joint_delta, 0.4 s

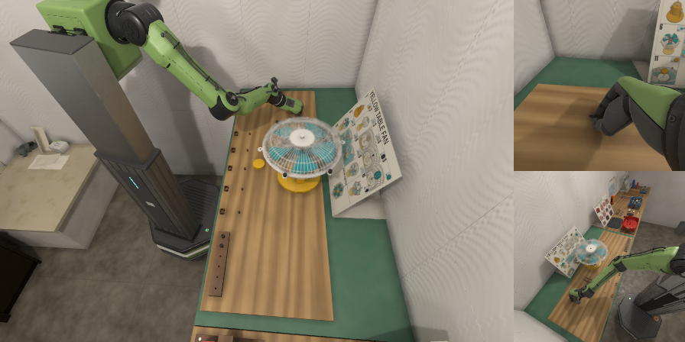R joints -7 42 73 -44 112, 430 -574 22, 48 1 -87, 3 -100 0, 0, tips 17 36 122, 17 58 123, 7 43 69, -10 41 61. Torso joints 857. Base. Camera -584 -811 887, 55 26 -79, 35 -93 -7

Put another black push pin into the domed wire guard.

R484512534461531500t499505499i500496499m500500495r500501496 B500500500
